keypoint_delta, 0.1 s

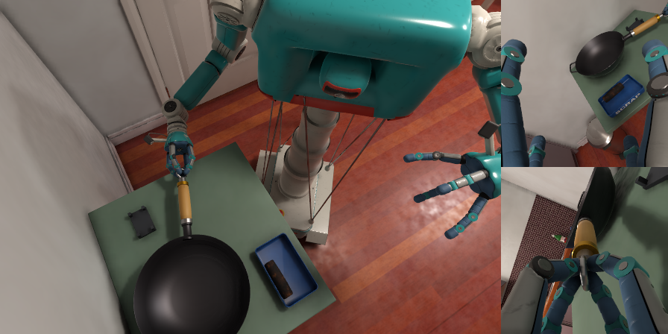R -192 813 368, 19 0 -98, 38 92 7, 3, tips 0 -9 121, 12 0 123, 0 7 120, -13 0 123. L 327 510 190, -90 34 -29, -35 -13 93, 126, tips 0 73 123, 73 0 123, 0 -73 123, -73 0 123. Camera 881, 1 90 43, 100 -1 0

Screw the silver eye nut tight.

R499500499482446496519555504t500470502i525500500m500533503r476500501 L500500500
